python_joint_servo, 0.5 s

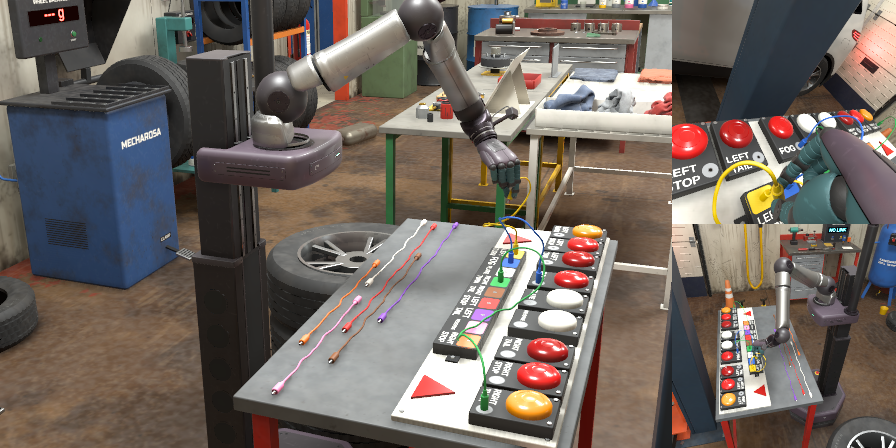R joints -18 61 39 91 90 -74 -30, 532 281 175, 19 3 -98, 67 -74 11, 1, tips 11 35 124, 16 57 126, 6 45 63, -10 43 56, -22 42 51. Torso joints 877. Base. Camera 877 -1640 764, -37 87 -33, 92 38 -2
arm.servo_j([-0.317, 1.064, 0.687, 1.582, 1.565, -1.294, -0.522])
arm.gripper.move(0.001)
arm.move_thumb(0.011, 0.035, 0.124)
arm.move_index(0.016, 0.057, 0.126)
arm.move_middle(0.006, 0.045, 0.063)
arm.move_ring(-0.010, 0.043, 0.056)
arm.move_little(-0.022, 0.042, 0.051)
torso.move(0.877)
base.move(0.000, 0.000, 0.000)

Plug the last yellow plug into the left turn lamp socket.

arm.servo_j([-0.428, 1.261, 0.628, 1.317, 1.330, -1.126, -0.143])
arm.gripper.move(0.000)
arm.move_thumb(0.015, 0.059, 0.115)
arm.move_index(0.020, 0.035, 0.116)
arm.move_ring(-0.011, 0.043, 0.055)
